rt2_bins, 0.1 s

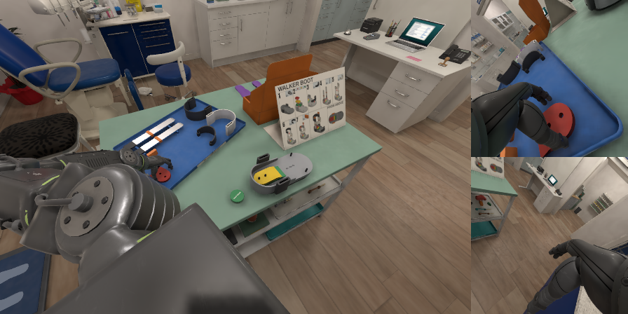R 407 -451 322, 0 0 -100, 100 2 0, 81, tips 13 -11 103, 20 89 104, 5 90 105, -9 33 55, -18 32 50. L 191 617 24, 2 -1 -100, -96 -26 -1, 67, tips 13 1 105, 20 -79 106, 5 -79 105, -8 -34 55, -18 -33 50. Base. Head 48 49. Camera 103 59 676, 44 49 -76, 74 -67 0

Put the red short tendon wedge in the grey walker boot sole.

0 128 128 128 128 128 128 0 128 128 128 128 128 128 128 128 128 128 128 128 128 128 128 128 128 128 128 128 128 43 128 128 128 128 128 128 128 128 128 128 128 128 128 128 128 128 128 128 128 128
